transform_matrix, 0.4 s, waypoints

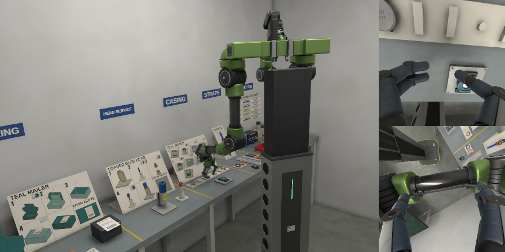R 277 -197 1652, 0 0 -100, 100 0 0, 126, tips 0 -75 146, 12 74 147, -12 74 147. L 408 273 849, 2 -5 -100, 52 -86 5, 43, tips 0 31 130, 12 -30 131, -12 -30 130. Base. Camera -1396 833 1673, 95 -22 -23, -24 -97 -6
right matrix: 0.000 1.000 -0.003 0.277 1.000 0.000 0.000 -0.197 0.000 -0.003 -1.000 1.652; gripper: 0.126; thumb: 0.000 -0.075 0.146; index: 0.012 0.074 0.147; middle: -0.012 0.074 0.147
left matrix: 0.857 0.515 0.023 0.408 0.516 -0.855 -0.046 0.273 -0.004 0.051 -0.999 0.849; gripper: 0.043; thumb: 0.000 0.031 0.130; index: 0.012 -0.030 0.131; middle: -0.012 -0.030 0.130
base: 0.000 0.000 0.000

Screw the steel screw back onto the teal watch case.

right matrix: 0.000 1.000 -0.003 0.277 1.000 0.000 -0.001 -0.196 -0.001 -0.003 -1.000 1.652
left matrix: 0.857 0.516 0.013 0.423 0.516 -0.856 -0.029 0.395 -0.004 0.032 -0.999 0.845; thumb: 0.000 0.031 0.129; index: 0.012 -0.030 0.130
